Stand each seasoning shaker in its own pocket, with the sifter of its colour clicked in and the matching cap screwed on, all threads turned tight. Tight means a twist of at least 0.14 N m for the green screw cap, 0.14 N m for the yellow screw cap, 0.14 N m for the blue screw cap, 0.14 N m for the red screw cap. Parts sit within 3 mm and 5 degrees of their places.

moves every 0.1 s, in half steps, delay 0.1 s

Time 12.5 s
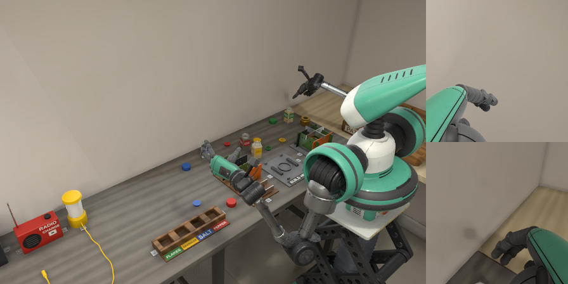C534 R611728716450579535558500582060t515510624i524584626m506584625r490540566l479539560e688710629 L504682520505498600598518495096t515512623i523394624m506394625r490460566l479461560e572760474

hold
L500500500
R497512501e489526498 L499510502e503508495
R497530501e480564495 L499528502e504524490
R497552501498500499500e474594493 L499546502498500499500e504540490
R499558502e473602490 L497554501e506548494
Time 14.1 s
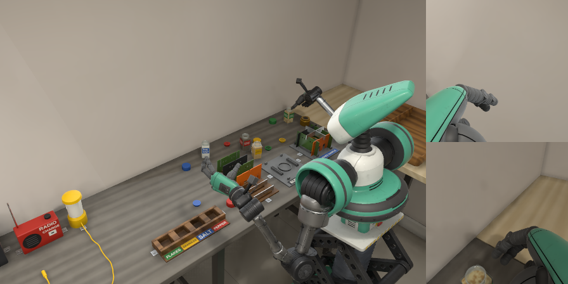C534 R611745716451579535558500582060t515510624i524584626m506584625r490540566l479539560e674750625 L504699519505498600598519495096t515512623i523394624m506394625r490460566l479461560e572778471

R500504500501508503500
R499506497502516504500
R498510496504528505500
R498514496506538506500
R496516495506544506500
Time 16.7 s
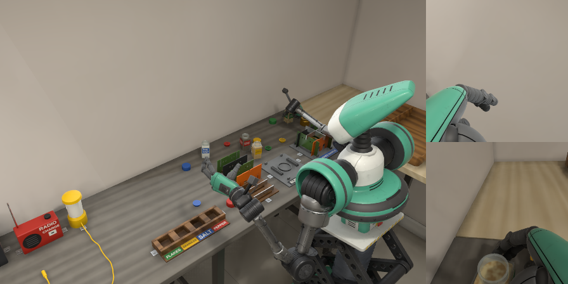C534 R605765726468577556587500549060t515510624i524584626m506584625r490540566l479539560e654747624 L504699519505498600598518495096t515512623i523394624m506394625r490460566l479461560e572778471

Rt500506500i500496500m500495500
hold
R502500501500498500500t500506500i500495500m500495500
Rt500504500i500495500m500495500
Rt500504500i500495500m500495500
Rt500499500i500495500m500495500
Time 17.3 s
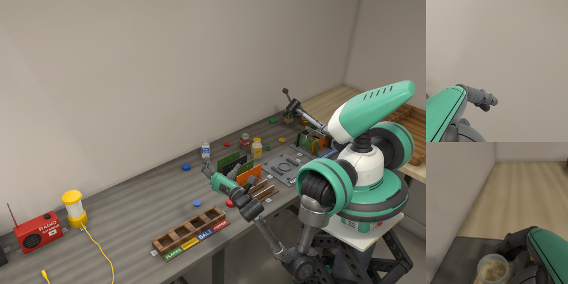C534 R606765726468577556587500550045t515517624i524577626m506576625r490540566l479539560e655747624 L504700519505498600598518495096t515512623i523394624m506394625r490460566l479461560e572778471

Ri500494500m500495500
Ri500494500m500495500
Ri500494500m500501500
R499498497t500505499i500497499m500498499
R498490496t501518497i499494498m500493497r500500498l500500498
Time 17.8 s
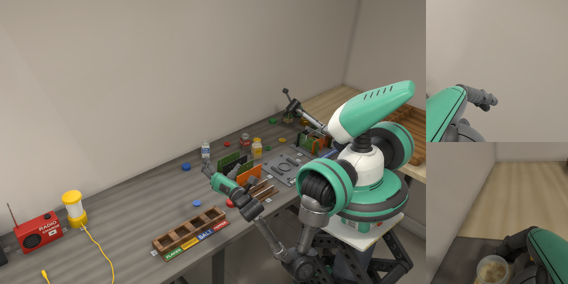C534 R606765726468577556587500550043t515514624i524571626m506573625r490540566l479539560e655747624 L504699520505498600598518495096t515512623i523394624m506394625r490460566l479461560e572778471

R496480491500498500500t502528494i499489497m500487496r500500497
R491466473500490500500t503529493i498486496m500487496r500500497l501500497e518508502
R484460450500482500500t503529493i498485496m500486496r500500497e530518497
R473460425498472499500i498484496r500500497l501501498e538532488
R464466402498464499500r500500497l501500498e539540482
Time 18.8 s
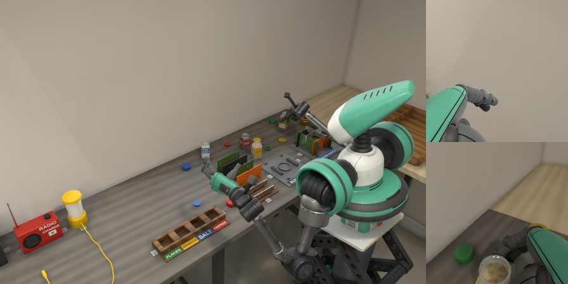C534 R590753686447578534554500584038t515517624i524570625m506570625r491541558l479540553e668760617 L504700520505498600598518495096t515512623i523394624m506394625r490460566l479461560e572778471

R454488385498456499500r499501499l500501499e513518482
R457488391497458501500e508514484
R461490403497464501500e503512488
R471492426500472500500r500501499l500501499
R481496451500482500500
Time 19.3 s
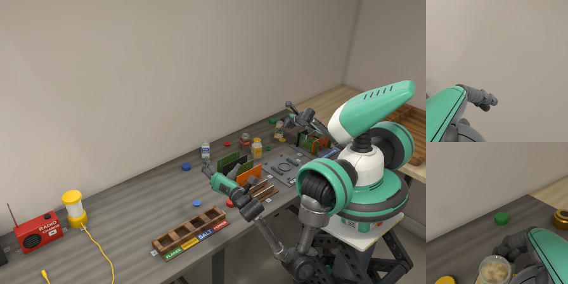C534 R579750660439578515524500597038t515517624i524570625m506570625r490542557l478541552e670764613 L504700519505498600598518495096t515512623i523394624m506394625r490460566l479461560e572778471

R490496475500490500500
hold
hold
hold
R500492500e492502490 L501494498
R500476500e477500472 L501480498502500501500e502482497
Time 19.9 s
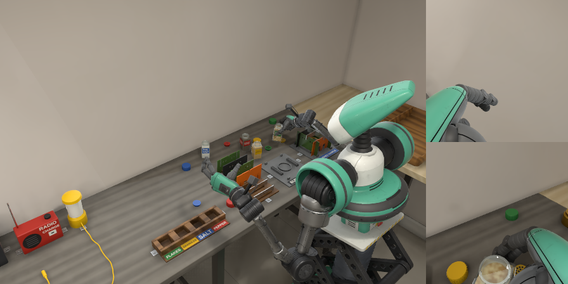C534 R578750657439578512520500598038t515517624i524570625m506570625r490542556l478541551e670764613 L504700520505498600598518495096t515512623i523394624m506394625r490460566l479461560e572778471

R501456498499500502500e467490454 L502462497e504464493
R501444498t504530492r500501499e463478446 L502448497e502452489
R501442498e462470448 L502444497e497446489
R501452498e467468454 L502450501e501450491
R500458500e472468454 L501458503e504454493
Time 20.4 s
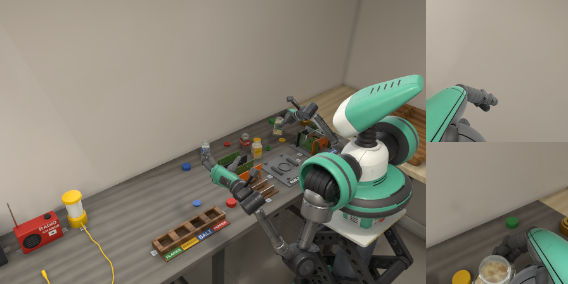C534 R578739657438578512519500598038t516517624i524570625m506570625r490543556l478541551e662760603 L505689519505497600598519496096t515512623i523394624m506394625r490460566l479461560e571769469

R501468503e474468451 L498466503e509458496
R499482502e476474448 L499478502498500499500e516464501
Re480490460 L499492502e512482500
R500502500
hold
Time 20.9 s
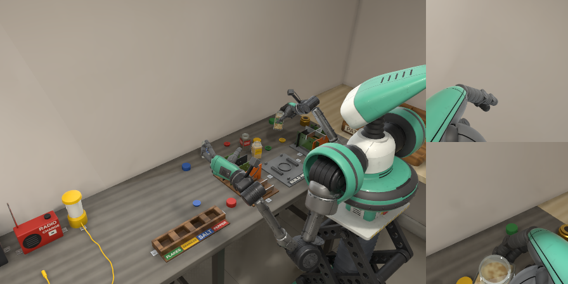C534 R578732657438578512519500598038t516517624i524570625m506570625r490543556l478541551e655753591 L505682519505498600598519495096t515512623i523394624m506394625r490460566l479461560e574759468

hold
L500498500
Le507496485
Le519484450
L501498498e527472422
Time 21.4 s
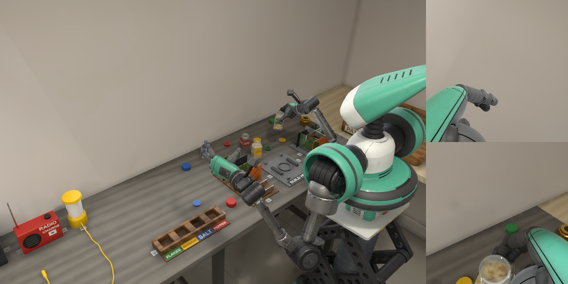C534 R577733657438578512520500598038t516517624i524570625m506570625r490543556l478541551e655754591 L504682520505498600598518495096t515512623i523394624m506394625r490460566l479461560e575758463

Le529464415
Le529458419
L501498498e528452424
Le525446429
Le525444433
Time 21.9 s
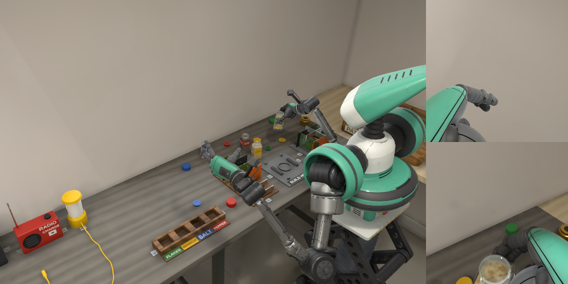C534 R578733657438578512520500598038t516517624i524570625m506570625r490543556l478541551e655754591 L504682520505498600598518495096t515512623i523394624m506394625r490460566l479461560e582746443

L500498500e522440438
Le520438444
Le519438450
L500498500501500503500e516446458
Le507466476
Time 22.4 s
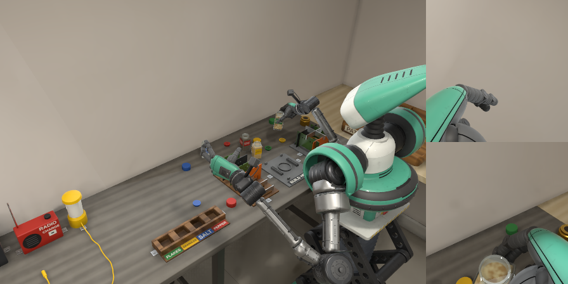C534 R578732657438578512520500598038t516517624i524570625m506570625r490543556l478541551e655754591 L504682520505498600598518495096t515512623i523394624m506394625r490460566l479461560e587731429

L500498500500500500500
hold
hold
hold
B500503500
B499508500
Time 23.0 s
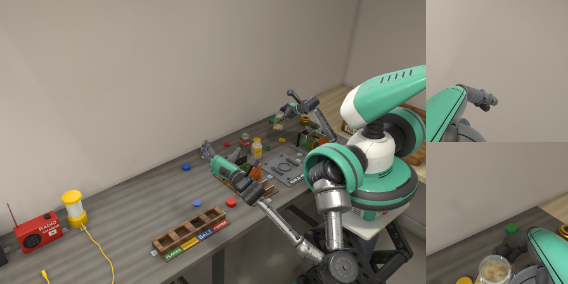C534 R578732657438578512520500598038t516517624i524570625m506570625r490543556l478541551e654754590 L504682520505498600598518495096t515512623i523394624m506394625r490460566l479461560e587729428

B499513500
B498518500
B498523500
B497528500
B497532500
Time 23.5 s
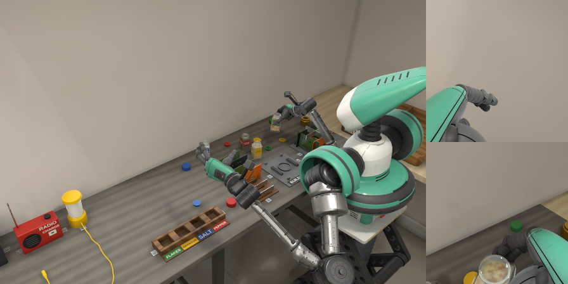C534 R572733652438578512520500598038t516517624i524570625m506570625r490543556l478541551e649754586 L499682515505498600598518495096t515512623i523394624m506394625r490460566l479461560e582729423

B496536500
B496540500
B496543500
B496546500
B495549500
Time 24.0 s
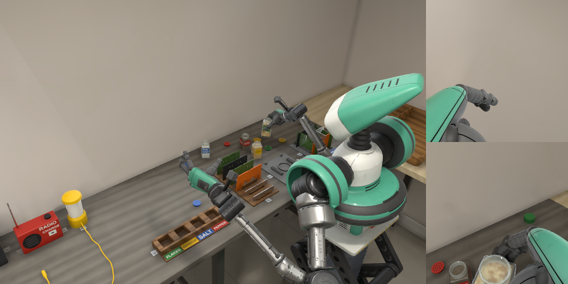C534 R557732637438578512520500598038t516517624i524570625m506570625r490543556l478541551e632754569 L484682500505498600598518495096t515512623i523394624m506394625r490460566l479461560e564729406

B495552500
B495554500
B495556500
B495557500
B495558500
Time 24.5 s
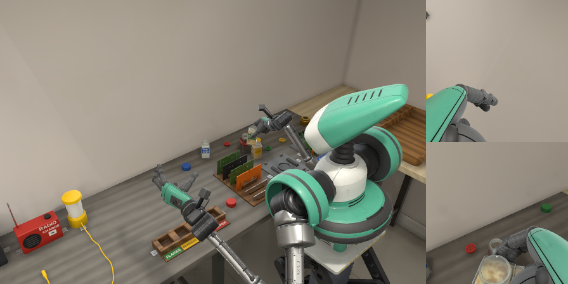C534 R537732618438578512520500598038t516517624i524570625m506570625r490543556l478541551e611754550 L464682481505498600598518495096t515512623i523394624m506394625r490460566l479461560e544729387

B494558500
B494557500
B494556500
B495556501
B495555500
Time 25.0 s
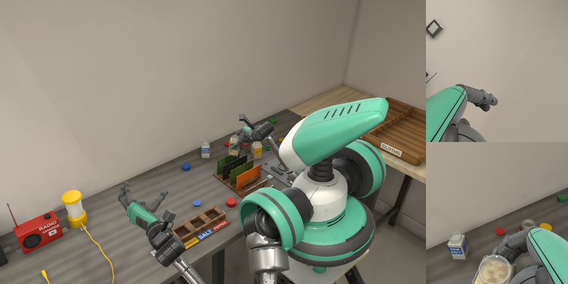C534 R515732597438578512520500598038t516517624i524570625m506570625r490543556l478541551e590754529 L442682460505498600598518495096t515512623i523394624m506394625r490460566l479461560e522729366

B495552500
B495549500
B496547500
B496544500
B496540500
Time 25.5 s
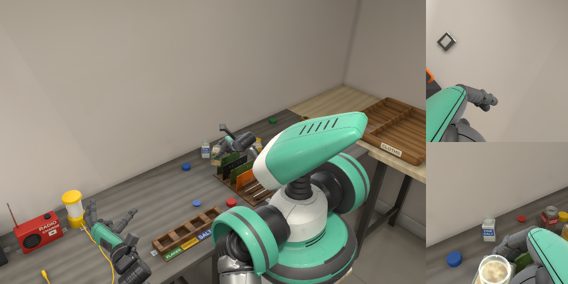C534 R496732579438578512520500598038t516517624i524570625m506570625r490543556l478541551e572754512 L423682442505498600598518495096t515512623i523394624m506394625r490460566l479461560e504729349

L500500500 B496536500
B497533500
B498528500
B498523500
B498518500
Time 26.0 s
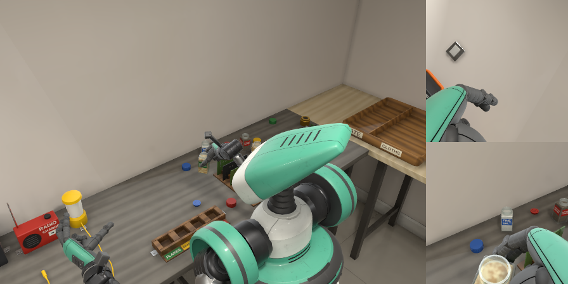C534 R484732568438578512520500598038t516517624i524570625m506570625r490543556l478541551e561754502 L411682431505498600598518495096t515512623i523394624m506394625r490460566l479461560e494729339

B498514500
B499509500
hold
hold
hold
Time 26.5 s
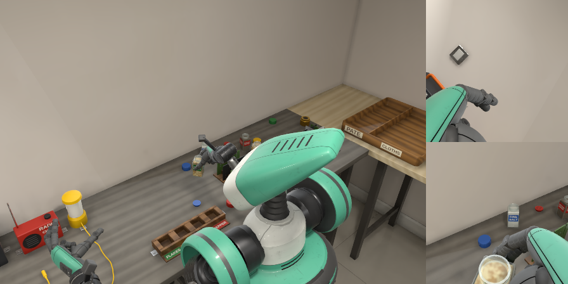C534 R480732564438578512520500598038t516517624i524570625m506570625r490543556l478541551e557754498 L406682426505498600598518495096t515512623i523394624m506394625r490460566l479461560e489729335

hold
hold
hold
hold
hold
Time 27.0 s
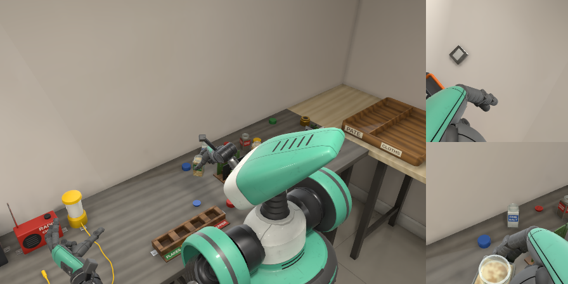C534 R480732564438578512520500598038t516517624i524570625m506570625r490543556l478541551e557754498 L407682426505498600598518495096t515512623i523394624m506394625r490460566l479461560e489729335

hold
R494502487500496500500e512500507
R487506468500490500500e527500517
R477512446500480500500e543500526
R470518427500472500500e549498530
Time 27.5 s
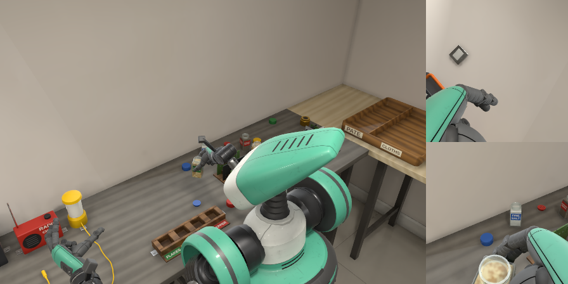C534 R478733560438578509515500599038t516517624i524570625m506570625r490543556l478541551e562754501 L407682427505498600598518495096t515512623i523394624m506394625r490460566l479461560e489729335

R461522410498466499500e537502513
R457524398498462499500e519506495
R453524393500460500500e512506491
R453524393500460500500e512502500
R452524395500460500500e503500499
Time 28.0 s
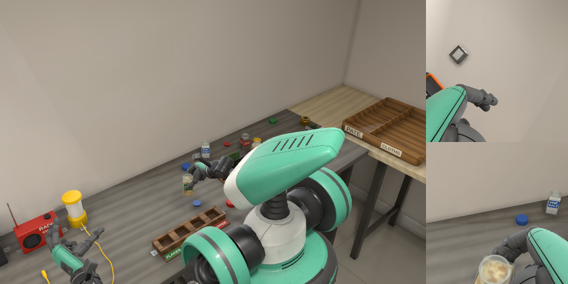C534 R467740535439578490484500599038t516517624i524570625m506570625r490543556l478541551e568755502 L407682426505498600598518495096t515512623i523394624m506394625r490460566l479461560e489729335

R454526396500460500500e494504491
R454528396500462500500e488506485
R453530398500462500500e488498500
R456530407500464500500e492490514
R464532421500468500500e492492509
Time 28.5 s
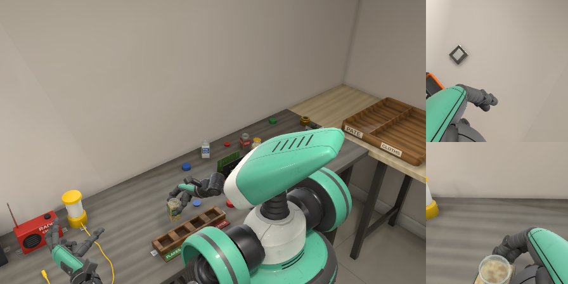C534 R456747510445579473455500589038t516517624i524570625m506570625r490543556l478541551e566755500 L407682426505498600598518495096t515512623i523394624m506394625r490460566l479461560e489729335

R475526442500476500500
R482520461500484500500
R491510480
R497502493500496500500
hold
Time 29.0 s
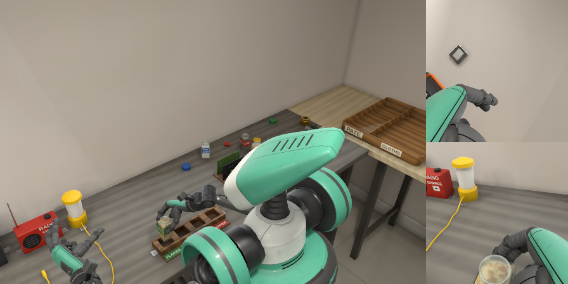C534 R449753496452580463439500579038t516517624i524570625m506570625r490543556l478541551e565755500 L407682426505498600598518495096t515512623i523394624m506394625r490460566l479461560e489729335

R501498503
hold
hold
R500500500
R499504497500502496500e494492510
R498508496501502494500e493490515
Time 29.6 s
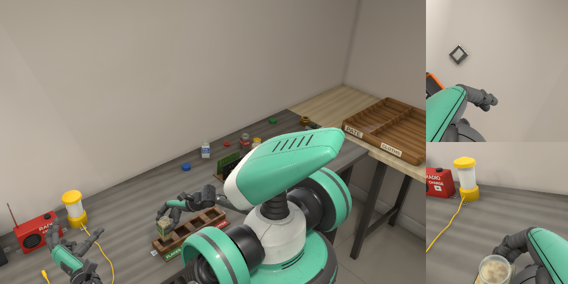C534 R449753496452580463438500579038t516517624i524570625m506570625r490543556l478541551e565755501 L407682426505498600598518495096t515512623i523394624m506394625r490460566l479461560e489729335

R498510499
R500512500501500498500
R501512498
R501510498
R500510500
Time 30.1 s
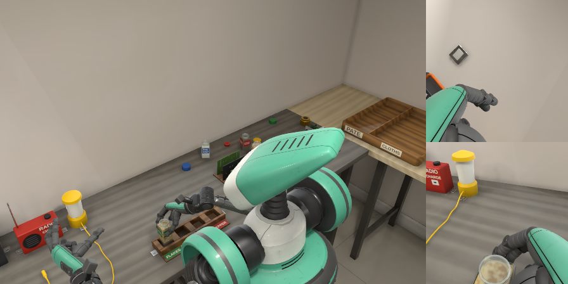C534 R449756496454581464439501579038t516517624i524570625m506570625r490543556l478541551e564754502 L407682427505498600598518495096t515512623i523394624m506394625r490460566l479461560e489729335

R500510500
R502510501
R502510501
R500510500
R500512500
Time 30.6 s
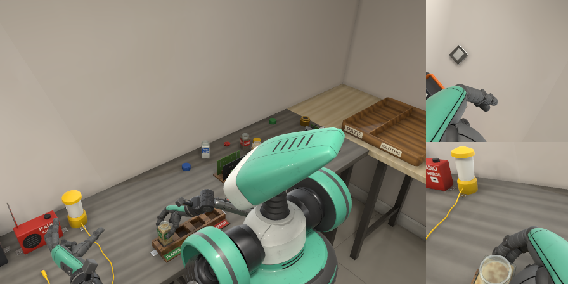C534 R449759496454581464439501579038t516517624i524570625m506570625r490543556l478541551e565754501 L407682426505498600598518495096t515512623i523394624m506394625r490460566l479461560e489729335

R502512501
R502512501
R502510501
R500510500i498486497m500486494
R500510500
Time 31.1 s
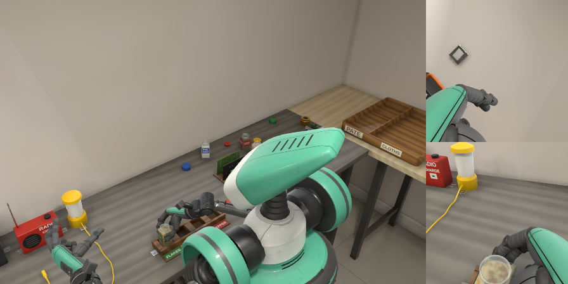C534 R449763496454581464439501579038t516517624i524570625m506570625r490543556l478541551e567755501 L407682426505498600598518495096t515512623i523394624m506394625r490460566l479461560e489729335

R502512501
R502512501
R502512501
R500516500
R499500502500500500500
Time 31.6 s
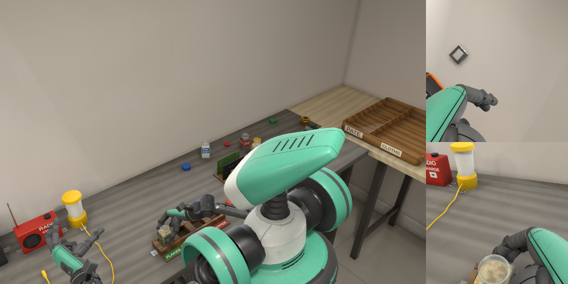C534 R449764496453581464439500579038t517517624i524570625m507570624r490543556l478541551e568755500 L407682426505498600598518495096t515512623i523394624m506394625r490460566l479461560e489729335

hold
hold
Rt501530492
hold
hold
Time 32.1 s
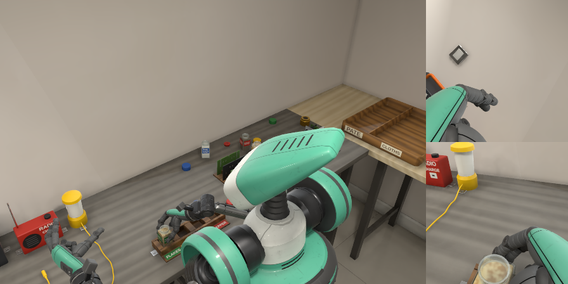C534 R449764496453581464439500579038t517517624i524570626m507570624r490543556l478541551e567756500 L407682426505498600598518495096t515512623i523394624m506394625r490460566l479461560e489729335

R500500500499500497500t501528493i498487497m499487496
Rt500514498i499494499m499494498
Rt501500500i500500501m500499500
Rt500499500i500501500m500501500
Rt500499500i500502500m500501500
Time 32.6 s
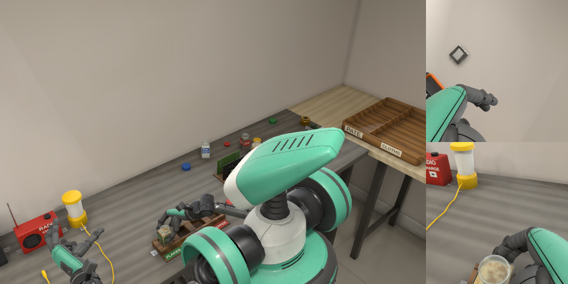C534 R449764496454581464439501579040t517516625i524571626m507571625r490543556l478541551e567755500 L407682426505498600598518495096t515512623i523394624m506394625r490460566l479461560e489729335

Rt500499500m500502500
Rt500498500i500503500m500503500
R502490501t499493500i500510500m500510500r500499502l501498502
R503474502i500511499m500511500r500498506l501498505
R506454506t499497500m499508500r500499505l500498505
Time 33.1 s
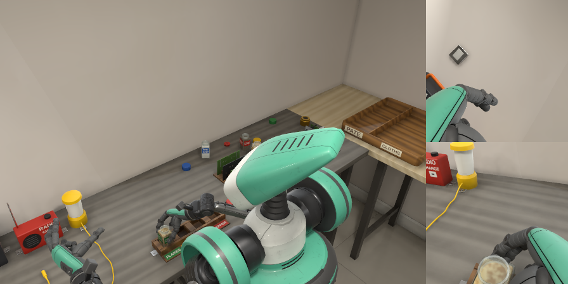C534 R449762496454581464439501579057t516509625i524581626m507581625r490542558l479540553e567755501 L407682426505498600598518495096t515512623i523394624m506394625r490460566l479461560e489729335

R510440514502504501500t499500500r500499503
R528440531500514500500r500498503l500500502
R544448551500524500500r500498503l501500502
R563464574499534502500r500499503
R575478591499542502500l500500502e555500513
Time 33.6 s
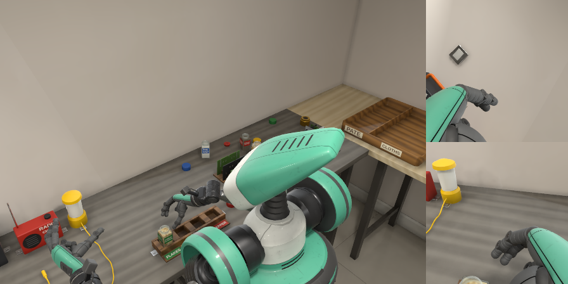C534 R458749506448581471452500588060t515509625i524584625m506584625r490539564l479539558e569754503 L407682426505498600598518495096t515512623i523394624m506394625r490460566l479461560e489729335

R583490601499546502500r500501502
R585494602499546502500
R585498602499546502500
R584498604499548502500
R582498603501548503500e547496503
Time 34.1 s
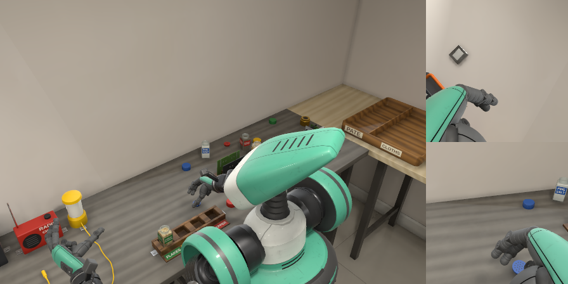C534 R477747530440579491486501599060t515509625i524584625m506584625r490540566l478539559e582754504 L407682426505498600598518495096t515512623i523394624m506394625r490460566l479461560e489729335

R584500604502548501500e542492505
R584500604502548501500e536494503
R584500604502550501500e526494500
R581500601502548501500e521494501
R581500601502548501500e514492504
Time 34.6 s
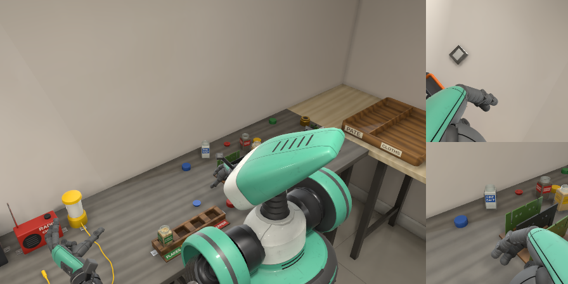C534 R499746557439578517528501596060t515509625i524584625m506584625r490540566l478539559e592753504 L407682427505498600598518495096t515512623i523394624m506394625r490460566l479461560e489729335

R581500604502548501500e507494507
R581502604502548501500e500494512
R580500603502548501500e495492516
R580500603503548502500e490488520
R580500603503548502500e485486524
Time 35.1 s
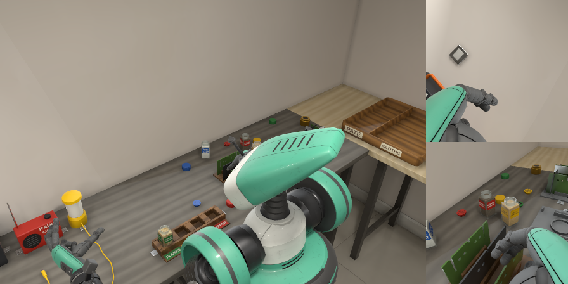C534 R523746587452576544568501573060t515509625i524584625m506584625r490540566l478539559e593750507 L407682426505498600598518495096t515512623i523394624m506394625r490460566l479461560e489729335

R580502603503548502500e480484528
R579504605503548499500e473480533
R577506604503548499500e468476537
R573508599504546500500e465472537
R568512589504542500500e466472536
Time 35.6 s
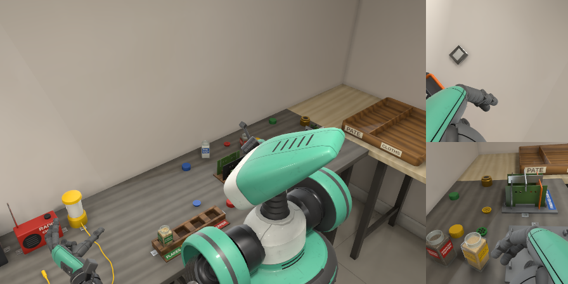C534 R544748614473575561592501540060t515509625i524584625m506584625r490540566l478539559e587745516 L407682427505498600598518495096t515512623i523394624m506394625r490460566l479461560e489729335

R551512566503532499500e470474529
R532510543502522501500
R514504523
R505502508501504498500
hold
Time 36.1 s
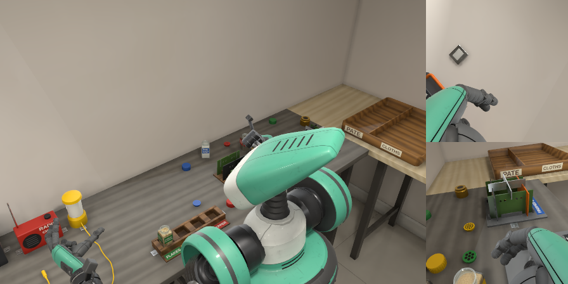C534 R553750625484574566597501523060t515509625i524584625m506584625r490540566l478539559e583741520 L407682427505498600598518495096t515512623i523394624m506394625r490460566l479461560e489729335

hold
R500506507
R499514516499498502500
R499526528
R500536535500496500500
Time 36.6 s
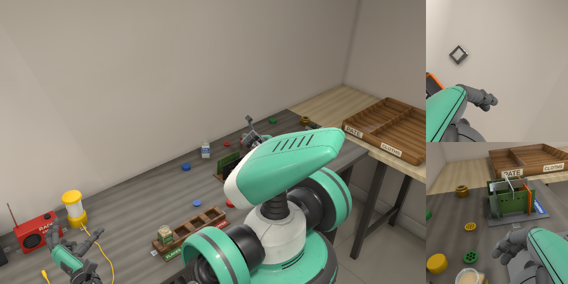C534 R553752628483574565597501524060t515509625i524584625m506584625r490540566l478539559e581740521 L407682426505498600598518495096t515512623i523394624m506394625r490460566l479461560e489729335

R496542537
R494544536
R492542532
R493536526
R496522518
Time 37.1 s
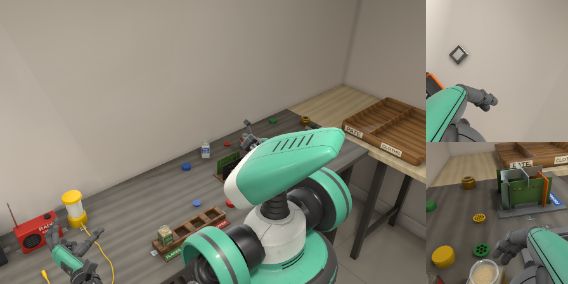C534 R551763637483574565597501525060t515509625i524584625m506584625r490540566l478539559e575737524 L407682427505498600598518495096t515512623i523394624m506394625r490460566l479461560e489729335

R496512510
R498506503
hold
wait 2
Rt500505500i499494501m500495501
hold
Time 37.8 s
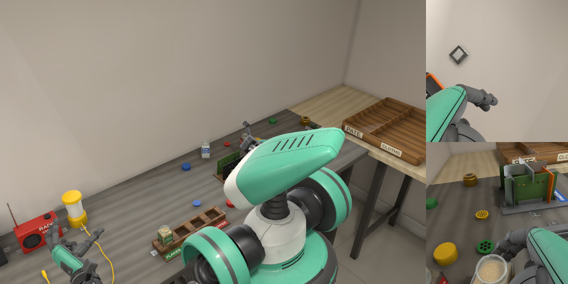C534 R551765638483574565597501525060t515509625i524584625m506584625r490540566l478539559e574736524 L407682426505498600598518495096t515512623i523394624m506394625r490460566l479461560e489729335

Ri500495500m500495500
Rt500504500i500495500m500494500
Rt500504500i500494500m500494500
Rt500504500i500495500m500495500
Rt500499500i500494500m500494500
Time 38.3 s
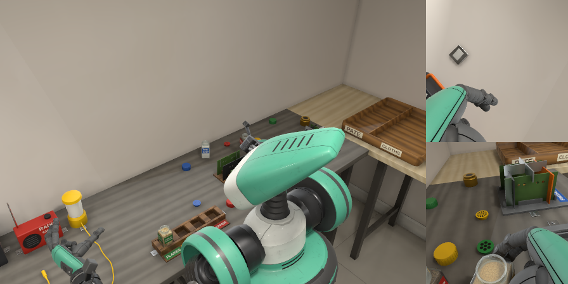C534 R551765638482574565597501525045t515515625i524575626m506575626r490540566l478539559e574736524 L407682426505498600598518495096t515512623i523394624m506394625r490460566l479461560e489729335

Ri500494500m500494500
Rt500506499i500497499m500498499
R500496500t501520496i499495498m500495497r500500498l501501498
R500488500500498500500t502531493i499490497m500491496r500500497
R498472499500496500500t502530493i499487497m500488496l501501497
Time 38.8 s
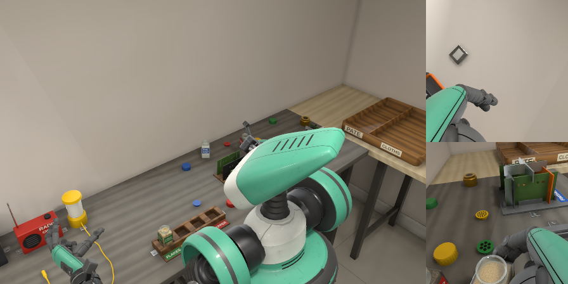C534 R551765638483574565597501525040t515516624i524571625m506571625r490540565l479539559e574736524 L407682427505498600598518495096t515512623i523394624m506394625r490460566l479461560e489729335

R495446492500490500500i499484496m499485495r500500497
R492422483500482500500r500500497l500500498
R483406466500470500500t504529492r500500497l500500498e548508494
R470404449500462500500r500500497l500500498e553510490
R457416429498458499500e550516484
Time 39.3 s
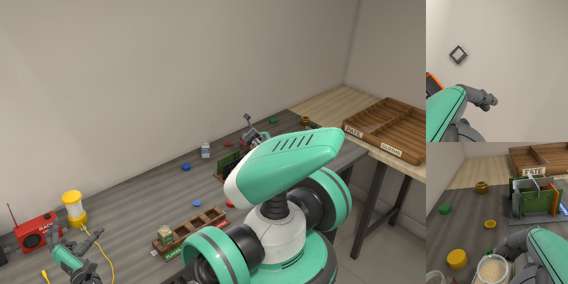C534 R549750635474574562593501537038t514518624i524571625m506571625r491540561l479540555e580737524 L407682427505498600598518495096t515512623i523394624m506394625r490460566l479461560e489729335

R446436413497456501500r500501497l500501498e543520480
R436456402497456501500e537524474
R435470396500456500500e531524472
R432486392498454499500i498485496r499501499l500501498e528524470
R431496391498454499500e525522471
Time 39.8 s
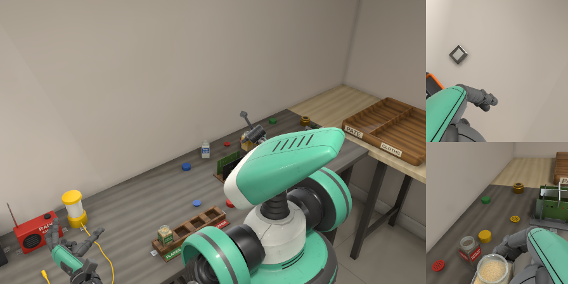C534 R532735609452574547570500572038t515518624i524571625m506571625r491541557l479541552e592743516 L407682427505498600598518495096t515512623i523394624m506394625r490460566l479461560e489729335

R431502391497456501500e522520471
R431508391497456501500r500502499e520520472
R428512392497454501500e515518472
R428516392498454499500e511516474
R428516392500456500500e508514479
